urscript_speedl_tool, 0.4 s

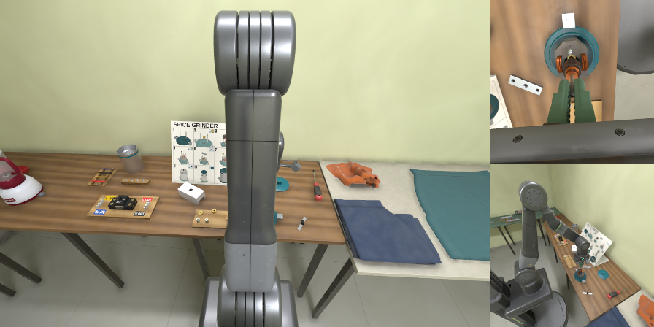R 80 585 520, 0 100 0, -5 0 -100, 5. Base. Camera 738, 0 64 76, 100 0 0

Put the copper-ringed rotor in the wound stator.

speedl(in_tool([-0.003, -0.001, 0.025, 0.02, 0.00, 0.00]), a=5)
rq_move(255)
set_base([0.000, 0.000, 0.000])
